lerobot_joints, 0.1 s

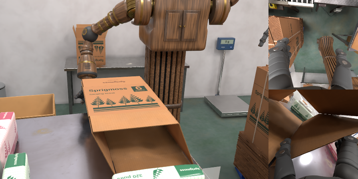R joints -52 44 88 40 57 47, 305 -503 95, 100 5 6, -1 -69 72, 126, tips 0 -75 145, 23 75 146, 0 74 147, -23 74 147. L joints -10 141 120 133 -57 112, 435 370 421, 0 0 -100, 0 -100 0, 126, tips 0 76 145, 23 -74 147, 0 -74 147, -23 -74 147. Torso joints 839. Camera 1574 -511 669, -92 17 -37, 17 99 3
{"right_j1.pos": -51.8, "right_j2.pos": 43.8, "right_j3.pos": 88.3, "right_j4.pos": 39.9, "right_j5.pos": 56.8, "right_j6.pos": 46.8, "right_grip.pos": 100, "right_thumb_x.pos": 0.0, "right_thumb_y.pos": -75.5, "right_thumb_z.pos": 145.0, "right_index_x.pos": 23.0, "right_index_y.pos": 74.6, "right_index_z.pos": 146.3, "right_middle_x.pos": 0.0, "right_middle_y.pos": 73.7, "right_middle_z.pos": 146.7, "right_ring_x.pos": -23.0, "right_ring_y.pos": 73.7, "right_ring_z.pos": 146.7, "left_j1.pos": -10.1, "left_j2.pos": 141.1, "left_j3.pos": 120.5, "left_j4.pos": 132.7, "left_j5.pos": -57.4, "left_j6.pos": 112.3, "left_grip.pos": 100, "left_thumb_x.pos": 0.0, "left_thumb_y.pos": 75.8, "left_thumb_z.pos": 144.9, "left_index_x.pos": 23.0, "left_index_y.pos": -74.1, "left_index_z.pos": 146.5, "left_middle_x.pos": 0.0, "left_middle_y.pos": -74.1, "left_middle_z.pos": 146.5, "left_ring_x.pos": -23.0, "left_ring_y.pos": -74.1, "left_ring_z.pos": 146.5, "t1.pos": 839.2}

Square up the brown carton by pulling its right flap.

{"right_j1.pos": -53.1, "right_j2.pos": 43.6, "right_j3.pos": 91.1, "right_j4.pos": 40.3, "right_j5.pos": 56.0, "right_j6.pos": 36.4, "right_grip.pos": 100, "right_thumb_x.pos": 0.0, "right_thumb_y.pos": -75.3, "right_thumb_z.pos": 145.1, "right_index_x.pos": 23.0, "right_index_y.pos": 73.6, "right_index_z.pos": 146.8, "right_middle_x.pos": 0.0, "right_middle_y.pos": 73.6, "right_middle_z.pos": 146.8, "right_ring_x.pos": -23.0, "right_ring_y.pos": 73.6, "right_ring_z.pos": 146.8, "left_j1.pos": -10.1, "left_j2.pos": 141.0, "left_j3.pos": 120.5, "left_j4.pos": 132.7, "left_j5.pos": -57.4, "left_j6.pos": 112.3, "left_grip.pos": 100, "left_thumb_x.pos": 0.0, "left_thumb_y.pos": 75.8, "left_thumb_z.pos": 144.9, "left_index_x.pos": 23.0, "left_index_y.pos": -74.1, "left_index_z.pos": 146.5, "left_middle_x.pos": 0.0, "left_middle_y.pos": -74.1, "left_middle_z.pos": 146.5, "left_ring_x.pos": -23.0, "left_ring_y.pos": -74.1, "left_ring_z.pos": 146.5, "t1.pos": 839.2}
